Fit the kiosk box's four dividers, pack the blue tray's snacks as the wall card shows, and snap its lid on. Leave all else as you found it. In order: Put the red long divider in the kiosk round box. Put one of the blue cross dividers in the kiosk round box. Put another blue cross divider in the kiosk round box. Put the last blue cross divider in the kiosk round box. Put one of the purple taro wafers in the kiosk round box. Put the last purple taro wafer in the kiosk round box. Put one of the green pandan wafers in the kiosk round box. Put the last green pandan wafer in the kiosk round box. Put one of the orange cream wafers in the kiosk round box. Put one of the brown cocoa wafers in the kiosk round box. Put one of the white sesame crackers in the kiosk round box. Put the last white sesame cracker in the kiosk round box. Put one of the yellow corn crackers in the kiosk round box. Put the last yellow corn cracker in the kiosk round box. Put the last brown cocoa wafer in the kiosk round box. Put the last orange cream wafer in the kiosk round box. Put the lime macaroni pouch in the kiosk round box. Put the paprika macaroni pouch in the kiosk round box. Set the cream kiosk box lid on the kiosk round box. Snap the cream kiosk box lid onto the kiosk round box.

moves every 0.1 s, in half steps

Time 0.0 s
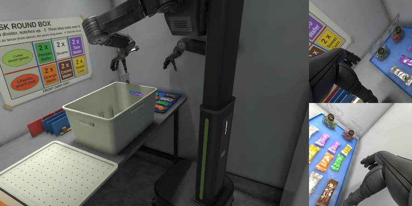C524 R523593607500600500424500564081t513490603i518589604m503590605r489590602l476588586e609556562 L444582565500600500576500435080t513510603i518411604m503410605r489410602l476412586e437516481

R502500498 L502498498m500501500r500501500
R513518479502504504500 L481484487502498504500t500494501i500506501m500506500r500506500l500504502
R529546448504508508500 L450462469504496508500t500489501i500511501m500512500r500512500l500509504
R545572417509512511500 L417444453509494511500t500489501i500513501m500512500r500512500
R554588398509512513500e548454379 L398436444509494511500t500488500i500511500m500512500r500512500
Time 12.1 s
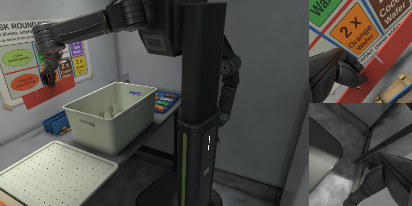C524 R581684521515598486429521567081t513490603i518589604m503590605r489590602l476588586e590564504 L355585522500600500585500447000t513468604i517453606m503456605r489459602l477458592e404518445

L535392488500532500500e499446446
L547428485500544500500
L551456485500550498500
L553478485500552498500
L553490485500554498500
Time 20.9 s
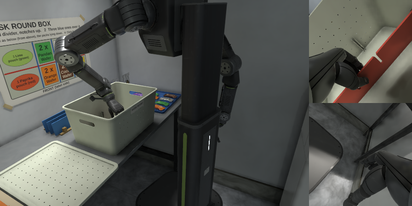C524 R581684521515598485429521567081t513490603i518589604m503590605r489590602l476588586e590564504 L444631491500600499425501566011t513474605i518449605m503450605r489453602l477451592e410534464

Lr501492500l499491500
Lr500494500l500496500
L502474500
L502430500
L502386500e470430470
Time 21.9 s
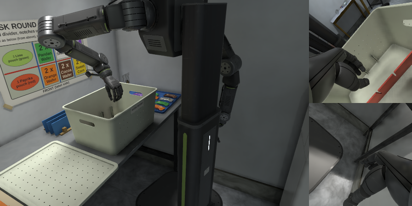C524 R581684521515598485429521567081t513490603i518589604m503590605r489590602l476588586e590564504 L444596491500600500424500565016t513475605i518447605m503447605r489446602l477445592e403514454

L472376508498472500500e493418450
L463406510498460498500e499436448
L457434513498452498500
L453456515500448498500
L451468515500446500500
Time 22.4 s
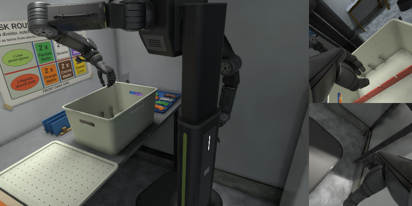C524 R581684521515598486429521567081t513490603i518589604m503590605r489590602l476588586e590564504 L436580493501600499409501541016t513475605i518447605m503447605r489446602l477445592e402503444

L451472515500446500500
L451474515500446500500
L451476515500446500500
L451476515500448502500
L451476515500448502500e510490465
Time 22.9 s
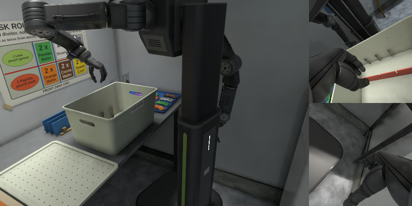C524 R581684521515598486429521567081t513490603i518589604m503590605r489590602l476588586e590564504 L426575497501600499400501506016t513475605i518447605m503447605r489446602l477445592e404502435

L451478515500448502500e508494467
L451480515500446500500
L449484515500446500500
L449488515500446500500
L447494515500446500500
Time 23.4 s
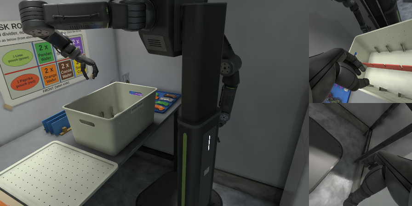C524 R581684521515598486429521567081t513490603i518589604m503590605r489590602l476588586e590564504 L416572500501600499405501470016t513475605i518447605m503447605r489446602l477445592e406501429

L447496515500448500500
L449500517500448502500
L447504517500448502500
L449512515500446502500
L451520515502446502500
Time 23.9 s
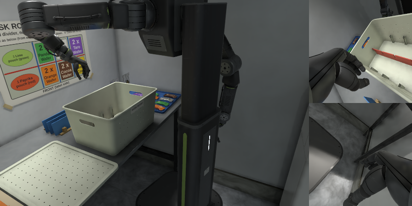C524 R581684521515598486429521567081t513490603i518589604m503590605r489590602l476588586e590564504 L405573503501600499422500438016t513475605i518447605m503447605r489446602l477445592e407502426

L453528515502446502500e501504492
L455532513500446502500e502504496
L457534513500448502500e500504500
L459534513500448502500e500506500
L461536512500448502500e498506504
